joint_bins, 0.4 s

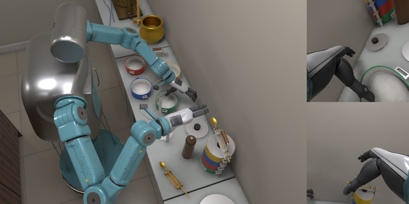R joints 34 64 4 130 60 -57 57, 516 -283 378, 52 53 -67, 84 -17 52, 96, tips 15 -12 123, 21 106 124, 4 106 125. L joints 69 17 -73 91 32 -68 48, 566 -10 70, 7 -3 -100, -91 41 -8, 96, tips 15 28 114, 21 -121 114, 4 -121 116. Torso joints 276. Base. Camera 289 -793 1247, 9 55 -83, 99 -15 1

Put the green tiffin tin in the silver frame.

128 128 128 128 128 128 128 255 128 128 128 128 128 128 128 128 128 129 129 129 131 130 126 126 255 128 128 128 128 128 128 128 128 128 128 128 128 128
